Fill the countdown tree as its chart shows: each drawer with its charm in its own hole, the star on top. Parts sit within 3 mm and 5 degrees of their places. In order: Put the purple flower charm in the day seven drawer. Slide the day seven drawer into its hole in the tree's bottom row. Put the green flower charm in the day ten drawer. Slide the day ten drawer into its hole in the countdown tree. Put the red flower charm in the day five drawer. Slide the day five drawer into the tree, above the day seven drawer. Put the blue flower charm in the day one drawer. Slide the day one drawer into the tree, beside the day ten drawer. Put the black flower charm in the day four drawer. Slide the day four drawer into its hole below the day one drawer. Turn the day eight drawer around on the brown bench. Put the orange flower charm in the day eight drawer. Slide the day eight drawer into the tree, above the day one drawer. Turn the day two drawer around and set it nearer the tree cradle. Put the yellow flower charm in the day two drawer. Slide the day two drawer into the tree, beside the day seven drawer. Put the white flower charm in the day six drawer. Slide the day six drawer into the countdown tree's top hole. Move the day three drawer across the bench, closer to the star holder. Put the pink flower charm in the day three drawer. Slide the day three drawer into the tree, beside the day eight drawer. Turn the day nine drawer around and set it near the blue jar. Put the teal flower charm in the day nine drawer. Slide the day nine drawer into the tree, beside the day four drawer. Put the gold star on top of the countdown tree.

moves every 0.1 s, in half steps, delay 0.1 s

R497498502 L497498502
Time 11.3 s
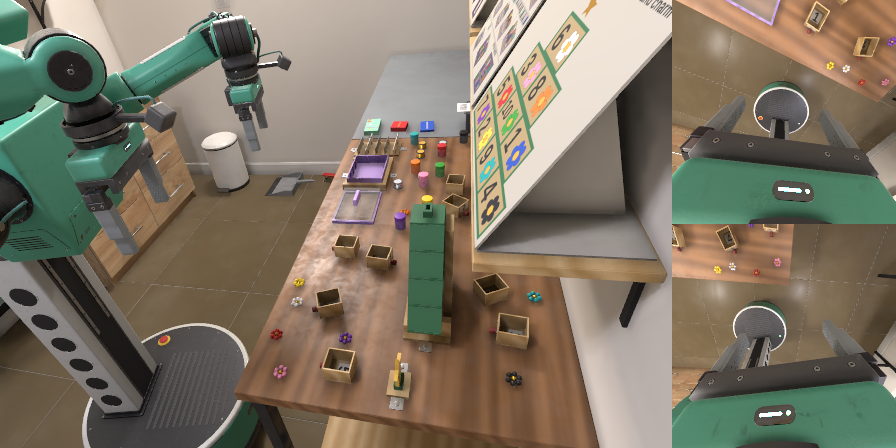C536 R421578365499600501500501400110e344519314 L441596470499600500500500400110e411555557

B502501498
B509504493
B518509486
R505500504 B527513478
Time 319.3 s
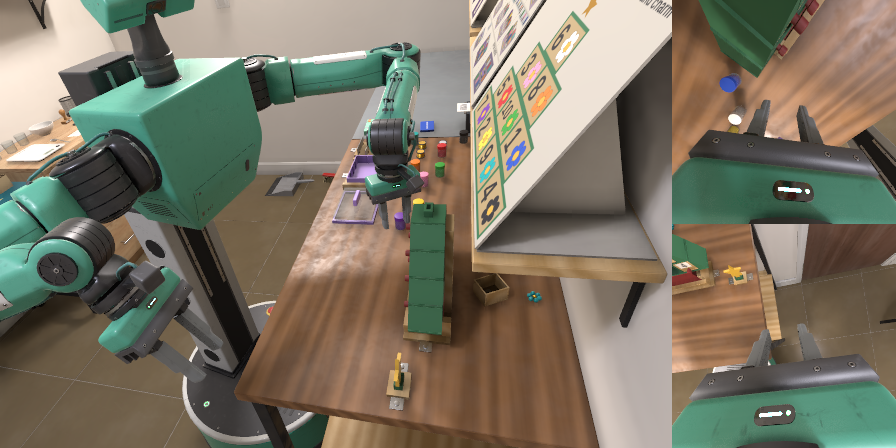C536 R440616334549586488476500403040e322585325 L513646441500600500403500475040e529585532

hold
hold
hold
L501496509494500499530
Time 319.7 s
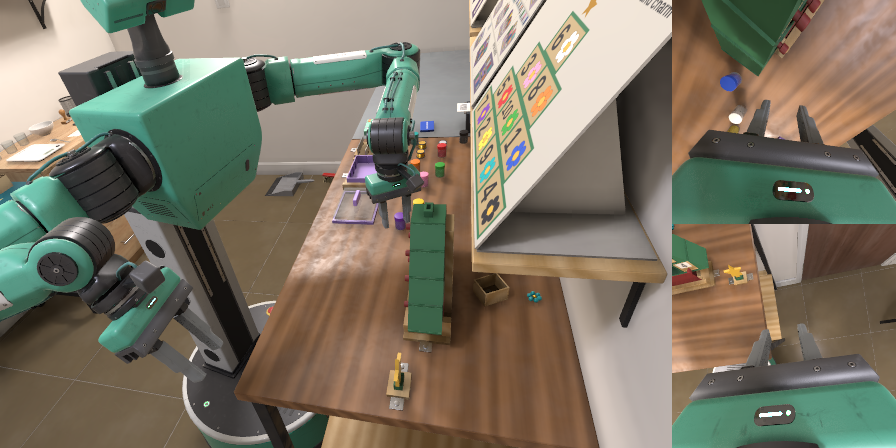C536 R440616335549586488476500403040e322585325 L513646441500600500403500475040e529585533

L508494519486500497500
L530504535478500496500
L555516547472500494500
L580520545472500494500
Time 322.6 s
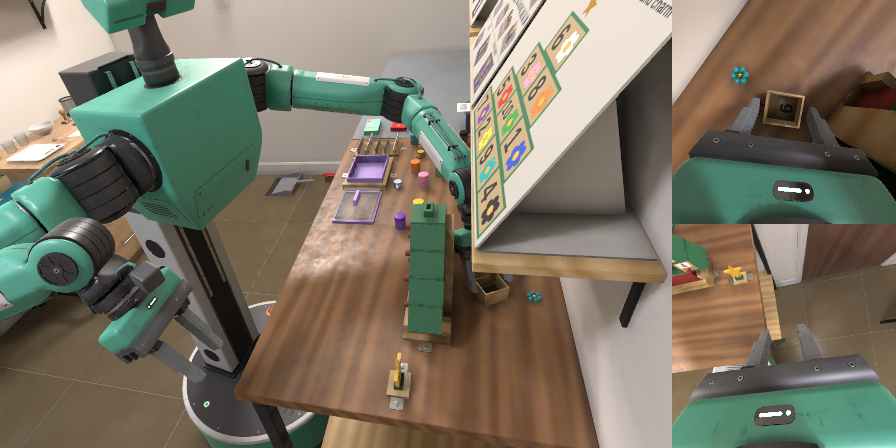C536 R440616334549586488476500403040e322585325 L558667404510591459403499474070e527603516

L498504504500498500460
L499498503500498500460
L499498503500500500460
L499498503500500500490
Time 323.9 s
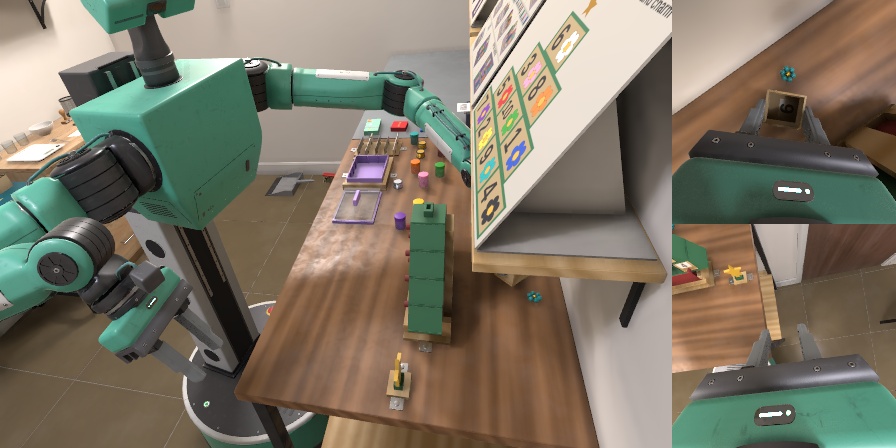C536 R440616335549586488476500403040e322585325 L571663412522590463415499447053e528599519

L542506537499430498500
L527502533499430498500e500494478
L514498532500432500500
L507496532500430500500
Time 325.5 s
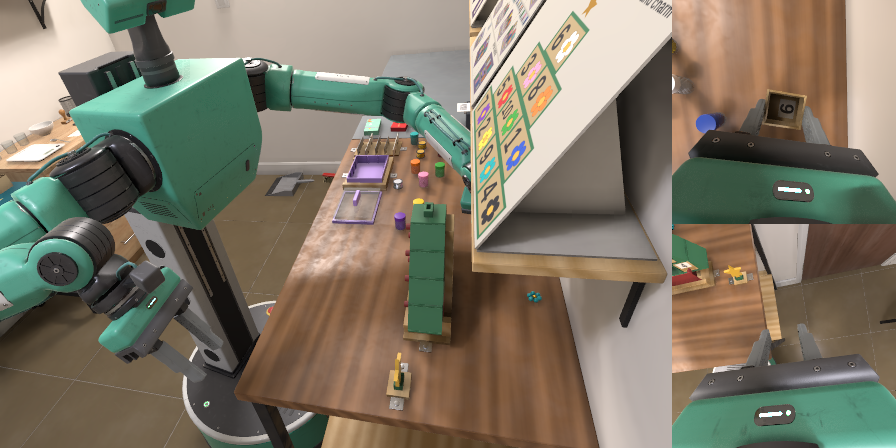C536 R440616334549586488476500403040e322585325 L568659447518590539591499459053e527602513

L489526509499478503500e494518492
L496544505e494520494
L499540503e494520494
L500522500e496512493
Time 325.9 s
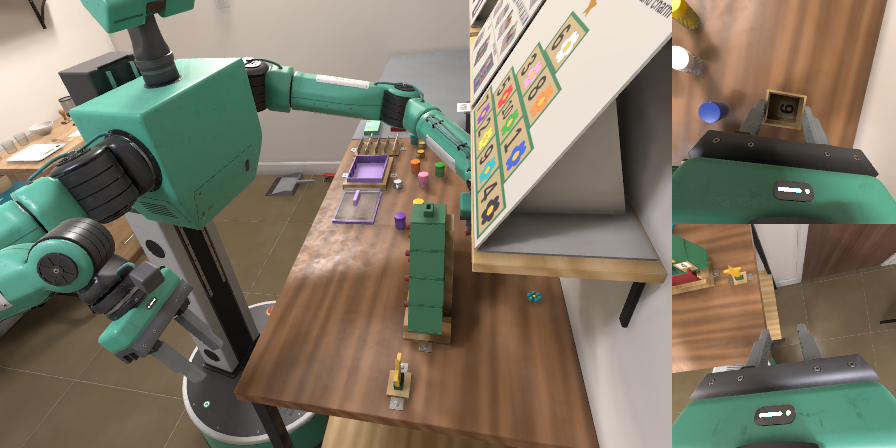C536 R440616334549586488476500403040e322585326 L565663449510590542597500477053e526605512

L499510503
L498502504499500498513
hold
L499500503
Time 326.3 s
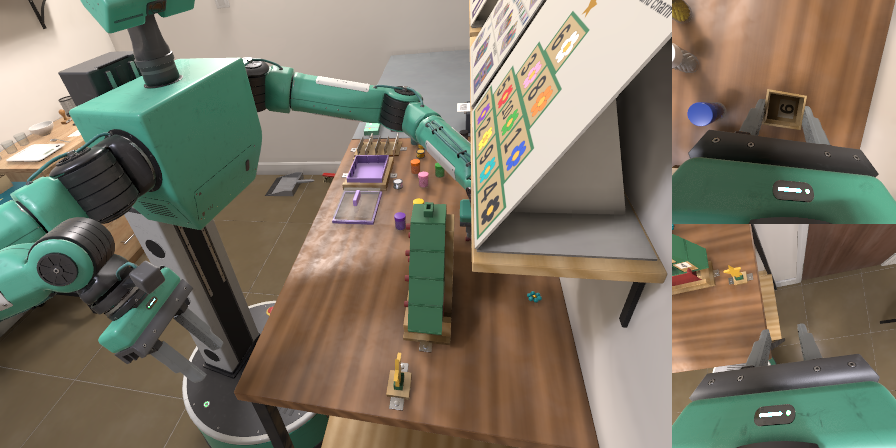C536 R440616334549586488476500403040e322585326 L565668449510591541597500477056e526607512

hold
hold
hold
L499482503
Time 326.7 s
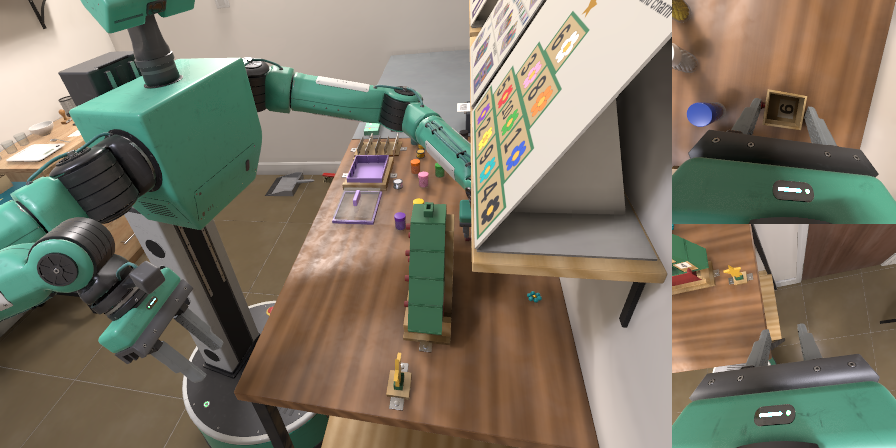C536 R440616334549586488476500403040e322585326 L565668449510591541597499477066e526607512

L500468500501500502500
L505460482497500502500
L508464458489498502473
L516486427474494505500
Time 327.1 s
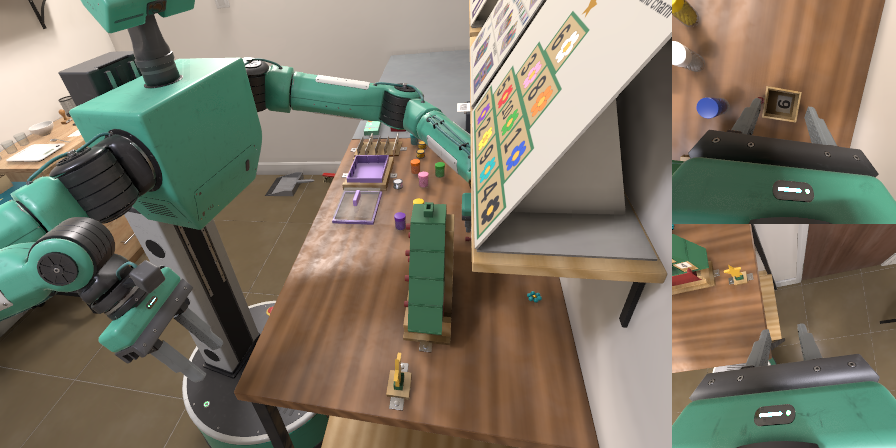C536 R440616335549586488476500403040e322585326 L566663447509591540597500477066e526605511

L520514403462492508500
L517522402451490509500e488518464
L513516407442488510500e491522489
L518504409438486508500e491524494
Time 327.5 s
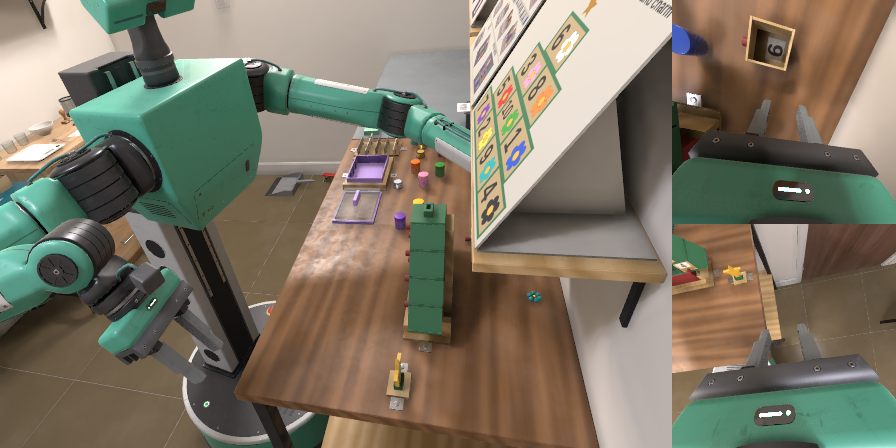C536 R440616334549586488476500403040e322585325 L570664426501599511599500484039e524606502

L523496405440488507500
L528488409447490504500
L528486419456490503500
L521486445469494501500
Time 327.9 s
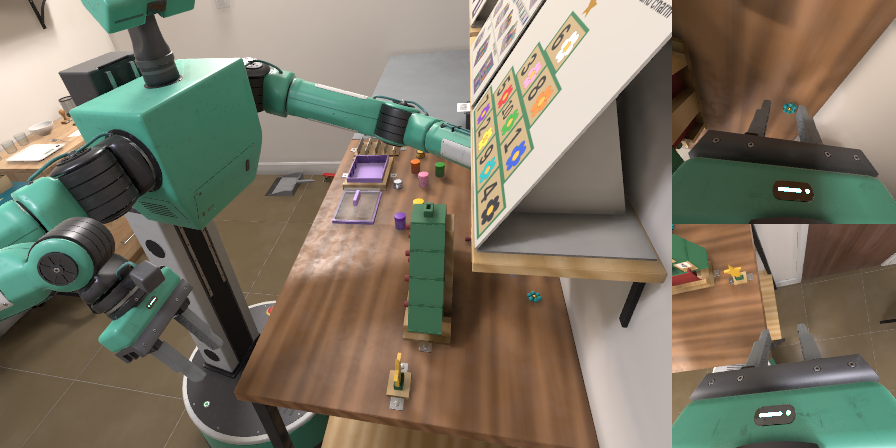C536 R440616334549586488476500403040e322585326 L576663406498595470600501493039e522611498

L513492472480496499500
L503496491
hold
L499498503497500499500
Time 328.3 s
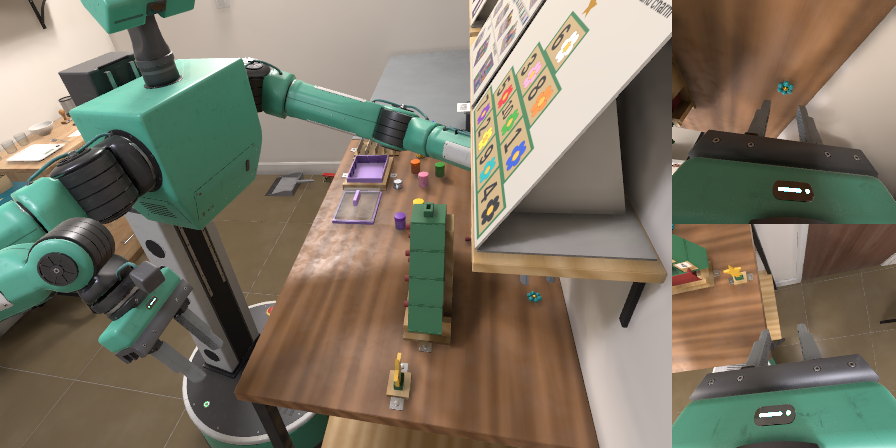C536 R440616335549586488476500403040e322585326 L578662399498591459600500496039e521612495

hold
hold
hold
hold
L497508499
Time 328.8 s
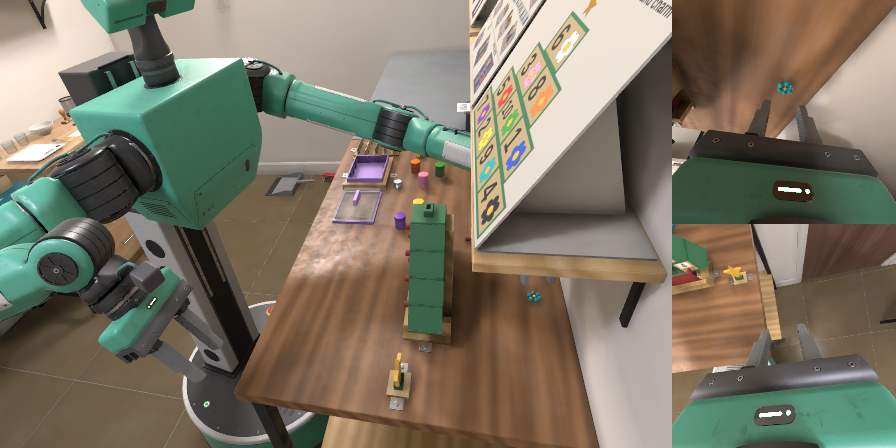C536 R440616334549586488476500403040e322585326 L579662399499591458600500496039e521613495

L497522499
L496536498
L497540499
L497534499
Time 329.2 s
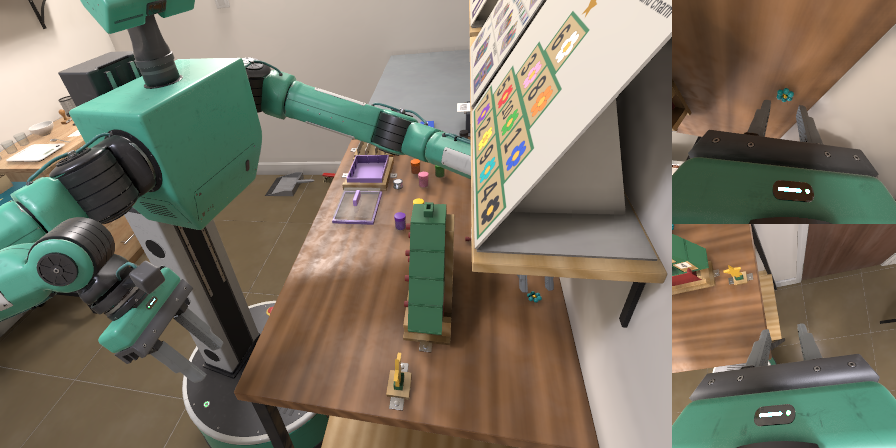C536 R440616334549586488476500403040e322585326 L578668399498591458600500496039e520614494

L498522501
hold
L498500504500500500461
hold
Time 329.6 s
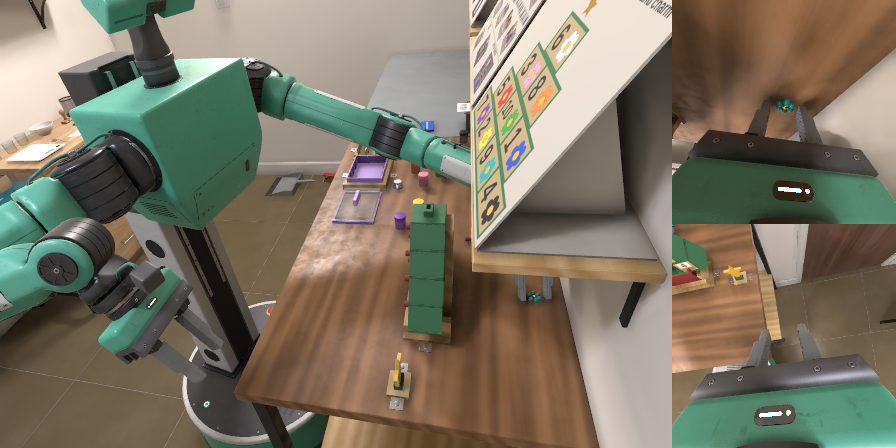C536 R440616334549586488476500403040e322585325 L578673398498591458600500496039e518617492

hold
hold
L499494503
L499482503
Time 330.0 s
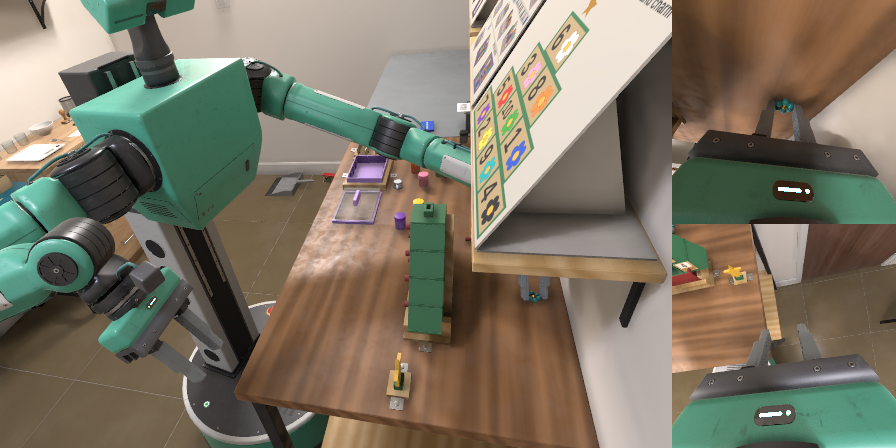C536 R440616334549586488476500403040e322585325 L578673398498591458600500496026e518617492

L497468509
L487464535500504500500
L478468568498506501500e519510586
L470470596498510501500e519510615
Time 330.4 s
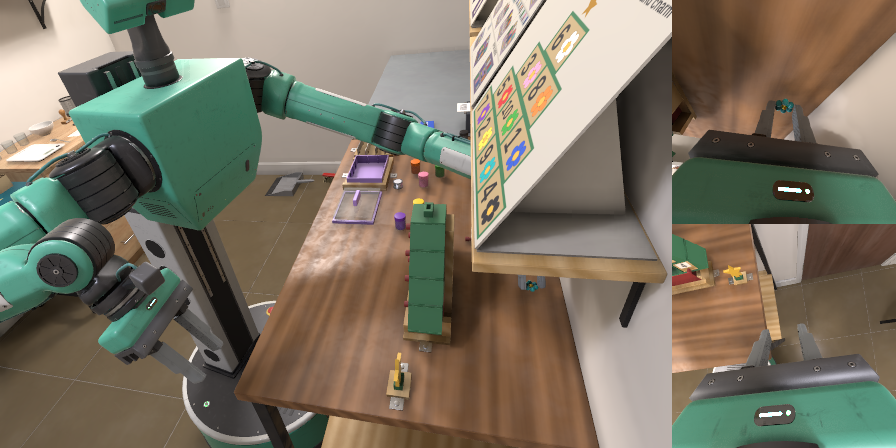C536 R440616334549586488476500403040e322585325 L576667403498591458600499494026e520616498

L466470611499514503500
L467474616499516503500
L469480616499516503500
L471488615501516502500
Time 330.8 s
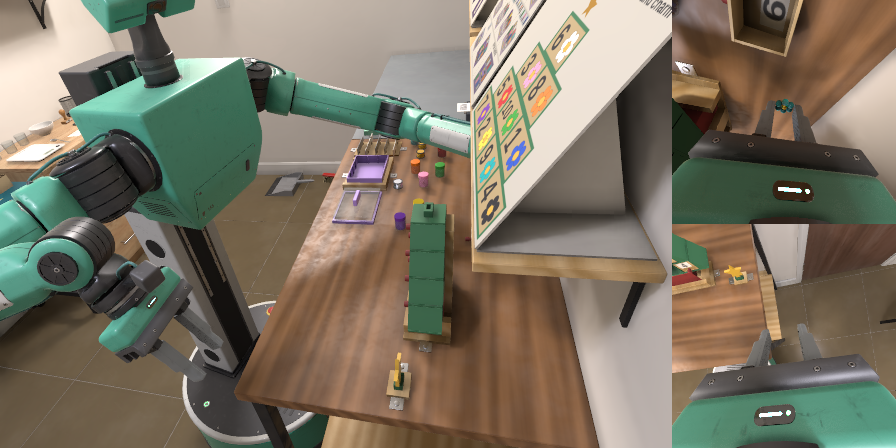C536 R440616335549586488476500403040e322585326 L570660427494591458599499485026e523619524

L474496609501512502500
L481504580501508502500
L489510548e492498539
L494510521
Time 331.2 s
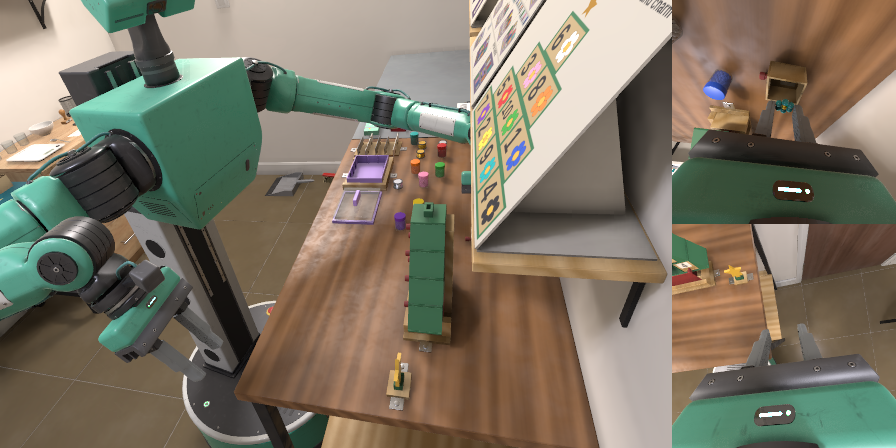C536 R440616335549586488476500403040e322585326 L566660445491591459597499478026e519620545

L497504507
hold
L499498503
hold
hold
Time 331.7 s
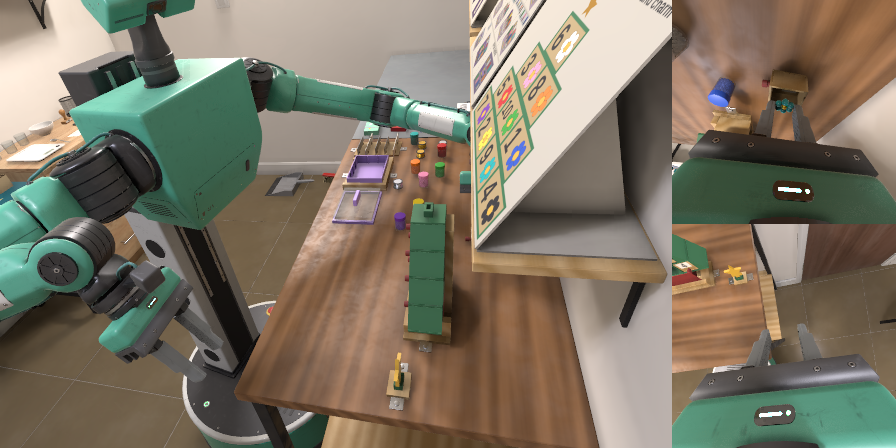C536 R440616335549586488476500403040e322585325 L565661448491591459597500477026e519619547

L498498501498502501500
L500498500
L500500500498502501500
L500504500
L499508503
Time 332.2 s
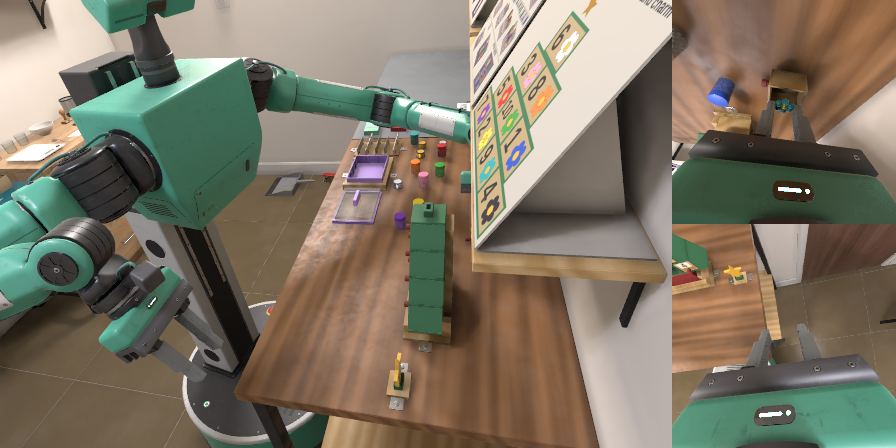C536 R440616335549586488476500403040e322585325 L565661448490591459597500476026e519620547

L499508503
L499508503
L498508501
L498508501
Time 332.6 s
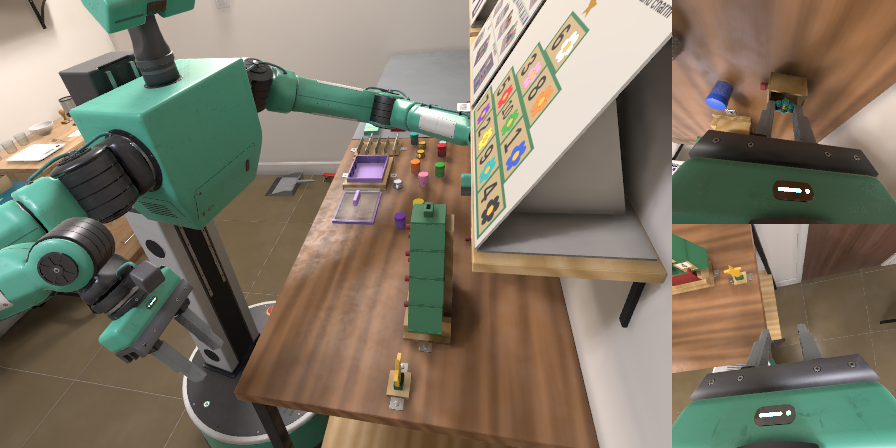C536 R440616335549586488476500403040e322585325 L565663448489590459597500476026e518621547

L498508501
L499508503
L499508503
L498510501
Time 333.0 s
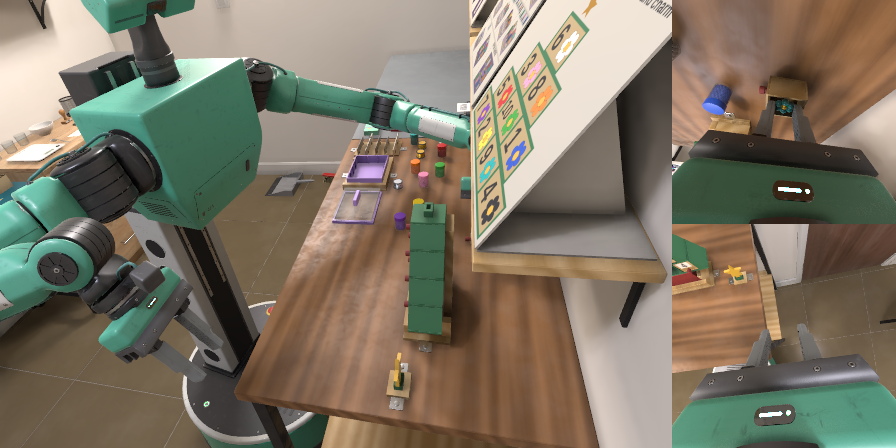C536 R440616335549586488476500403040e322585325 L565665448489590458597500476026e518621547

L498510501
L498508501
L499508503
L499508503500500500510
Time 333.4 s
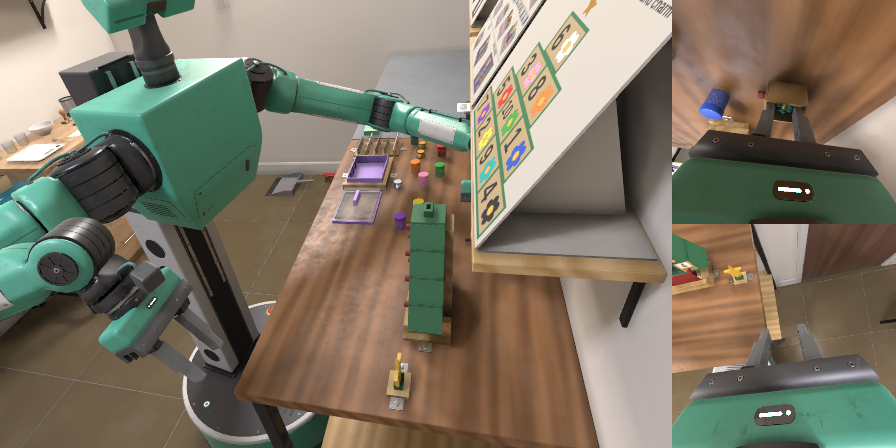C536 R440616335549586488476500403040e322585325 L565668448489590458597500476026e518622546

L498504501500500500507
hold
hold
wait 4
L498500501500500500494
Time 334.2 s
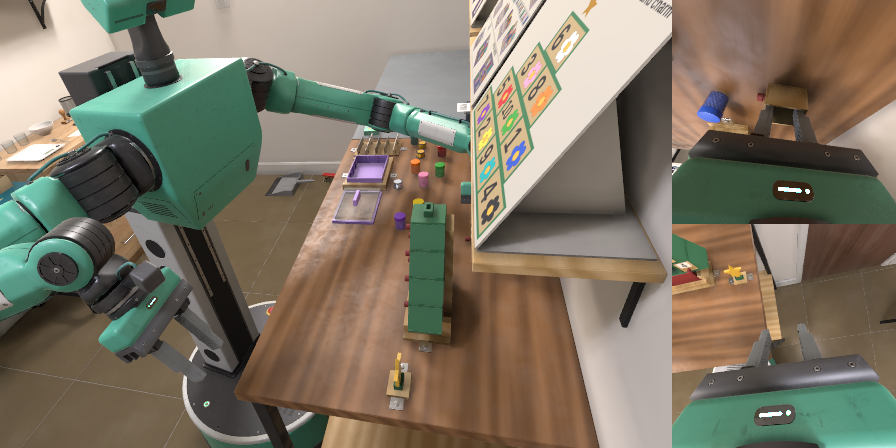C536 R440616335549586488476500403040e322585325 L565669448489590459597500476029e518623546

hold
hold
hold
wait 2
L499482503
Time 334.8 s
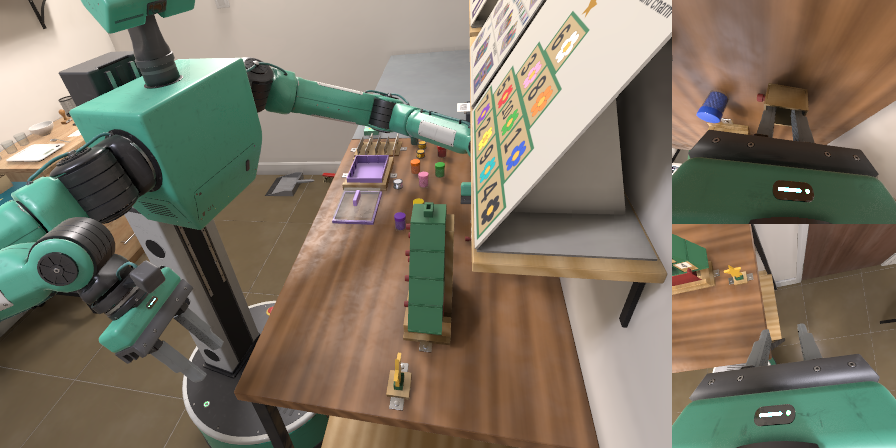C536 R440616335549586488476500403040e322585325 L565669448489590459597501476023e518623546

L498466501499502498500
L492458503501504497500
L482462505503506498540
L454472511508512497540
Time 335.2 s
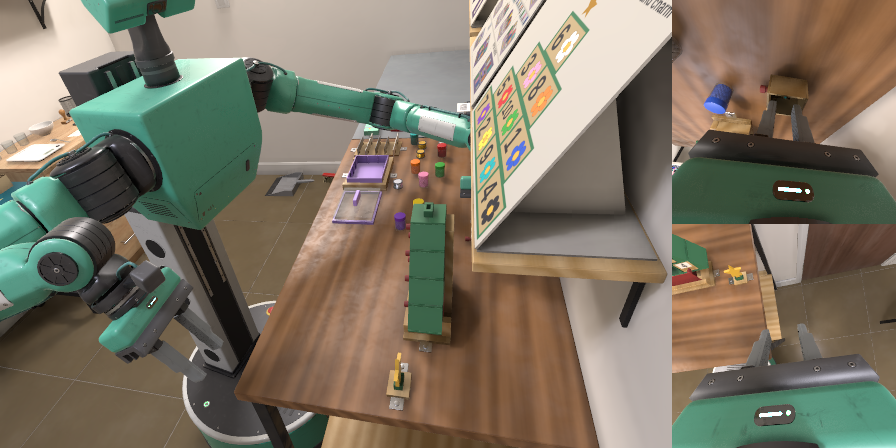C536 R440616335549586488476500403040e322585325 L565665448489590459597500475023e518621547

L423482518511518498537e498488526
L397488523514522496500e495488532
L384490524516526494500
L380492525516528494500
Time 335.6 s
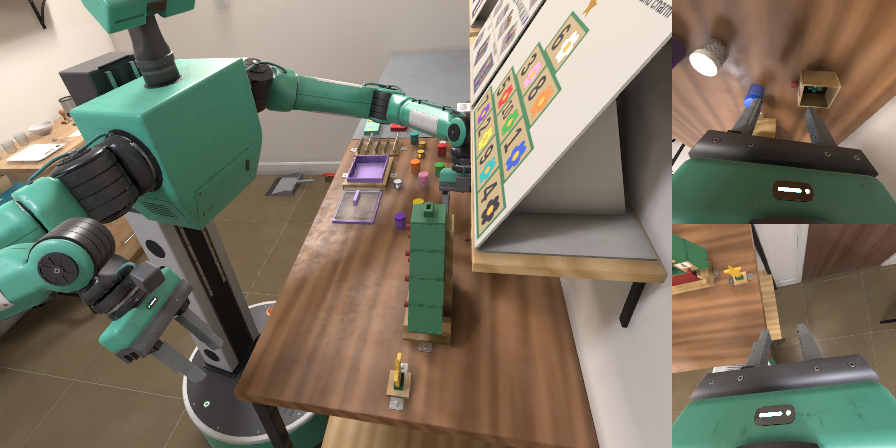C536 R440616335549586488476500403040e322585325 L550659451488594467593499463066e518618552

L380492525516530494500
L380490525516532492500
L382490525517532489500e503492498
L388490526519538485500e509490484
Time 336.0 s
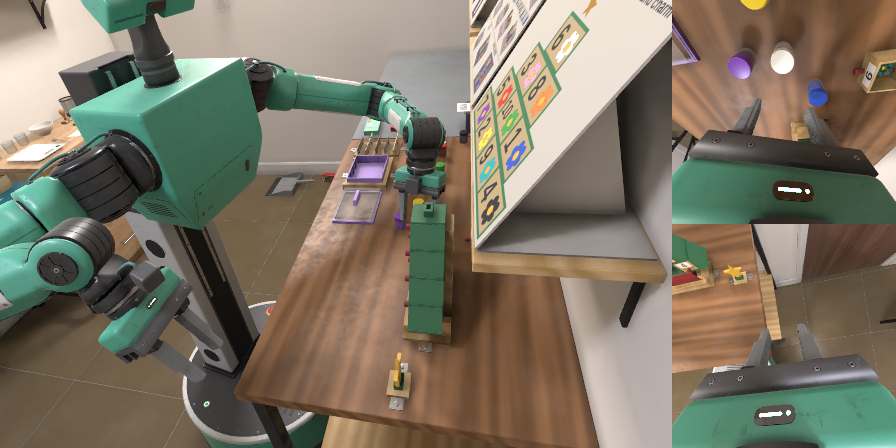C536 R440616335549586488476500403040e322585325 L524657455488598482582499443066e517618556

L404492525519546482500e513492470
L449496517522550478500e518490459
L504498507521554474500e521480455
L562502495517556472500e519470463
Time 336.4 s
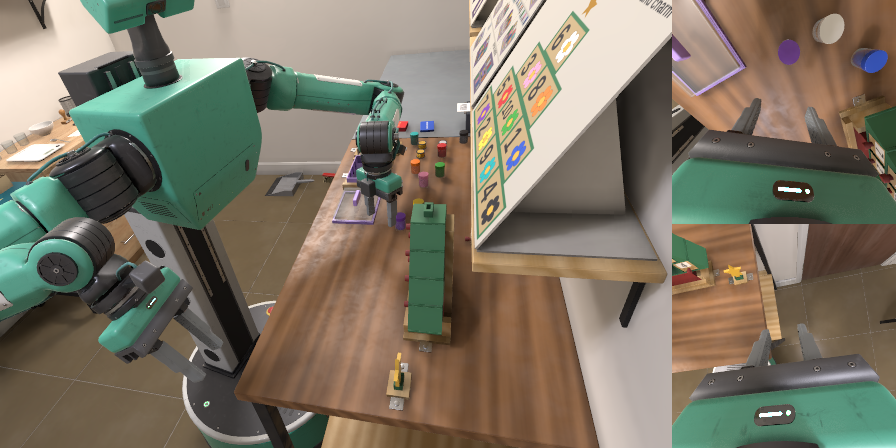C536 R439616335549586488476500403040e322585325 L505656460500600498560499420066e519615552

L599504487514554471500
L618504482511550469500
L624502480506548470500
L624502477504548471500e508472502
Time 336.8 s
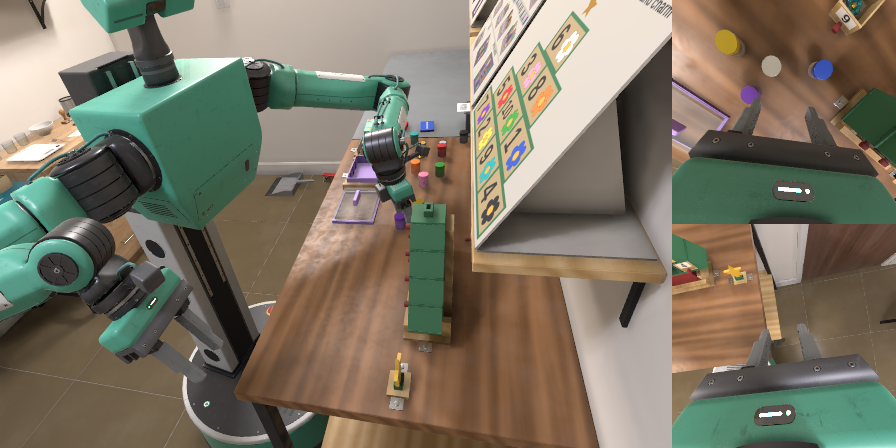C536 R440616334549586488476500403040e322585325 L524657457522597505523500403066e523609546

L623502476500546471500e505476504
L613500478497540473500e501486509
L596500482496534476500e500492507
L568502486496526483500
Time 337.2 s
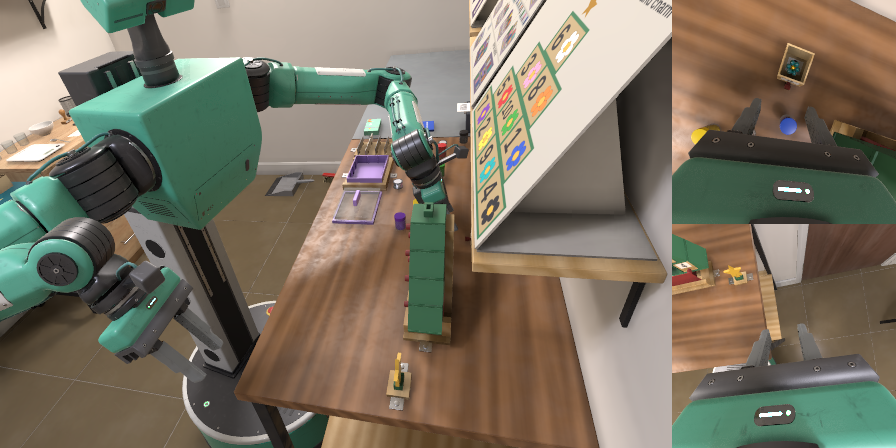C536 R440616334549586488476500403040e322585325 L548658453540592498493500400066e524604547

L541502492498516489500
L519502497
L504500499
hold
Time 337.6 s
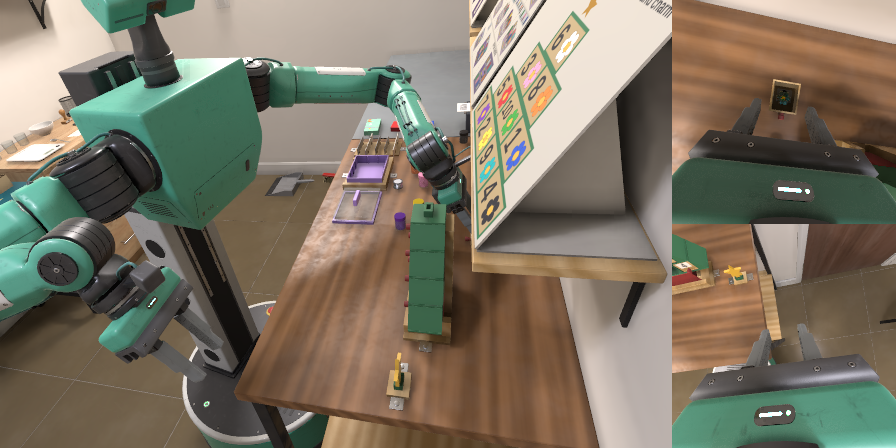C536 R440616335549586488476500403040e322585325 L561658450548587489477501403066e524604548

hold
hold
L498510501497500499500
L500522500
L501534502
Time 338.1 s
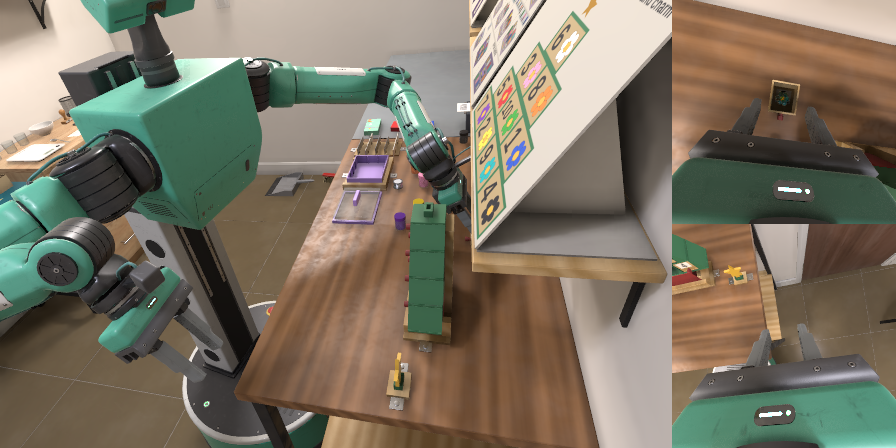C536 R440616335549586488476500403040e322585325 L561659450549587489477500403066e524605548

L501542502
L499536503
L499522503
L499508503
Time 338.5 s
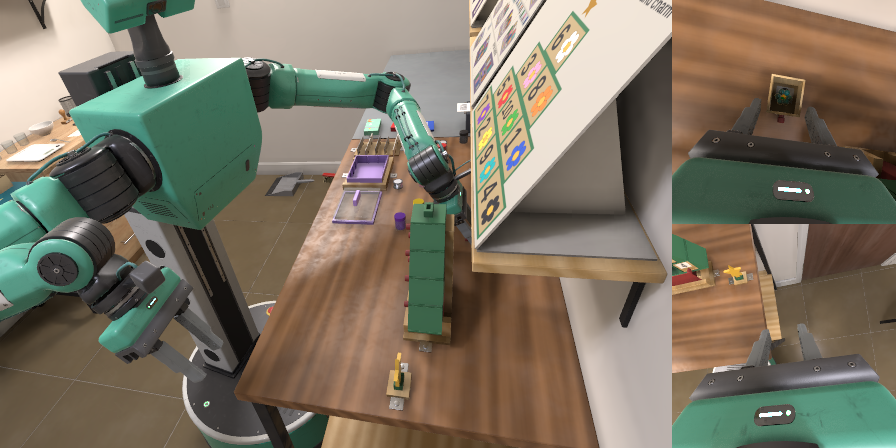C536 R440616334549586488476500403040e322585325 L561667450549587488477500403066e523609548

L497502502500498500460
L498498501500498500460
L498498501500500500460
L499498503500500500490
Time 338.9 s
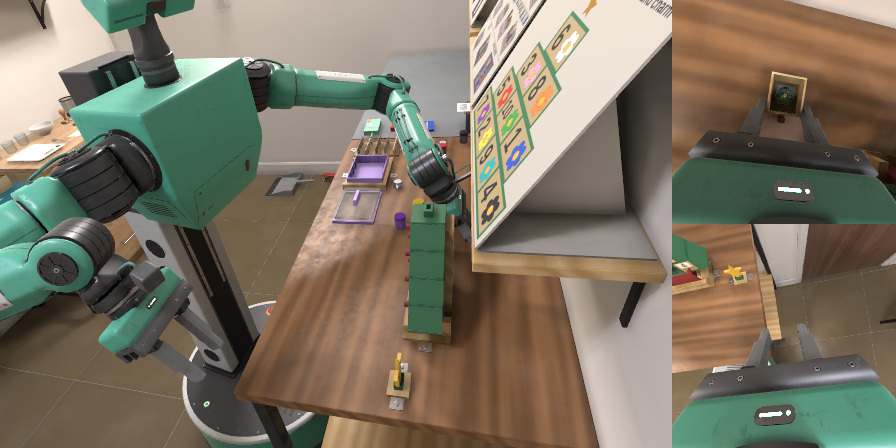C536 R440616335549586488476500403040e322585325 L561669449549587489478500403047e522610547

L499496503497500499490
L499482503497500499490e504486502
L495464503500500500500
L476442504
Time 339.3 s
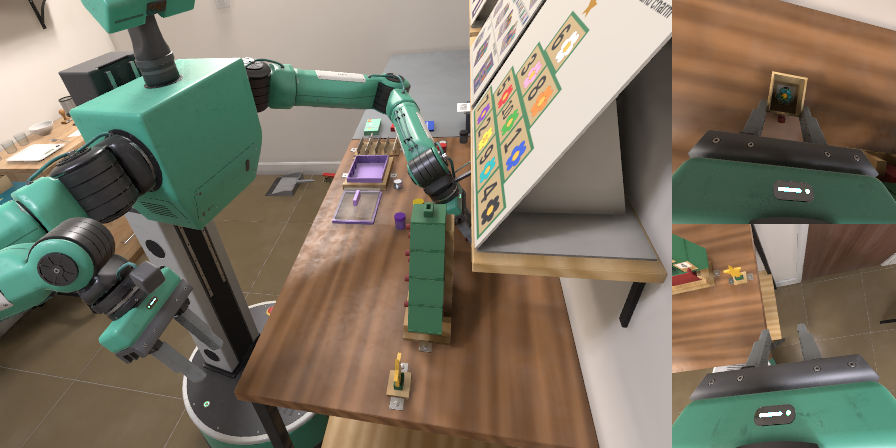C536 R440616335549586488476500403040e322585325 L561668450549586488477499403047e523608548

L451428502
L425432502
L403446502e504484499
L390460501499500498500e504490485
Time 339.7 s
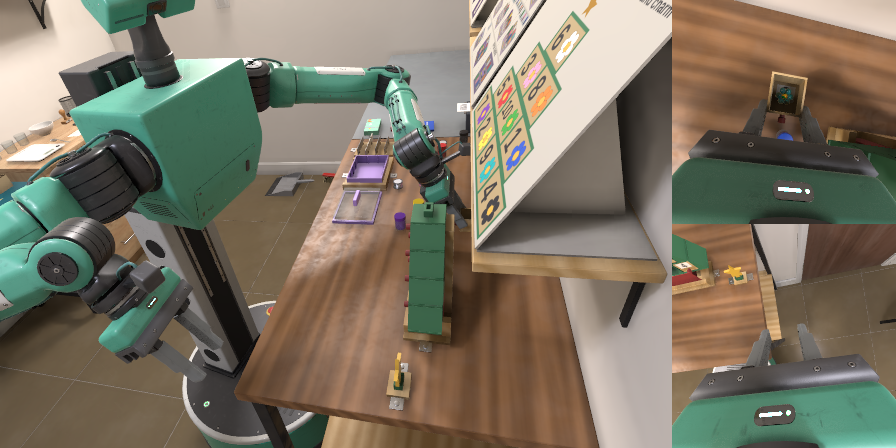C536 R440616335549586488476500403040e322585325 L554655450549586488477499403047e524604549

L385468497e506500477
L383476494e508508461
L384482488e508512444
L387486481500500500500e508514425
